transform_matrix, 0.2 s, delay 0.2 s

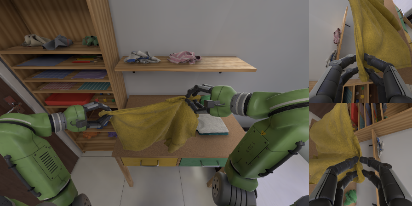R 457 -142 1284, 74 52 -43, 50 0 87, 0, tips 19 -10 145, 18 5 143, -18 8 144, -18 -8 144. L 457 200 1204, 66 -65 -38, -50 0 -87, 0, tips 19 10 146, 18 -3 142, -18 -8 144, -18 7 144. Base. Head 0 40. Camera 117 0 1542, 76 0 -65, 0 -100 0
right matrix: -0.449 0.497 0.742 0.457 0.856 0.003 0.516 -0.142 0.255 0.868 -0.427 1.284; gripper: 0.000; thumb: 0.019 -0.010 0.145; index: 0.018 0.005 0.143; middle: -0.018 0.008 0.144; ring: -0.018 -0.008 0.144
left matrix: -0.560 -0.500 0.660 0.457 -0.763 0.002 -0.646 0.200 0.322 -0.866 -0.383 1.204; gripper: 0.000; thumb: 0.019 0.010 0.146; index: 0.018 -0.003 0.142; middle: -0.018 -0.008 0.144; ring: -0.018 0.007 0.144
base: 0.000 0.000 0.000
head: -0.001 0.701

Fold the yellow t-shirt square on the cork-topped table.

right matrix: -0.385 0.531 0.755 0.463 0.891 0.003 0.453 -0.141 0.239 0.847 -0.474 1.234; thumb: 0.018 0.012 0.132; index: 0.018 -0.022 0.126; middle: -0.018 -0.022 0.125; ring: -0.018 0.022 0.126
left matrix: -0.496 -0.532 0.687 0.463 -0.812 0.004 -0.583 0.200 0.307 -0.847 -0.434 1.154; thumb: 0.019 -0.013 0.132; index: 0.018 0.022 0.126; middle: -0.018 0.021 0.126; ring: -0.018 -0.022 0.126
head: -0.001 0.704
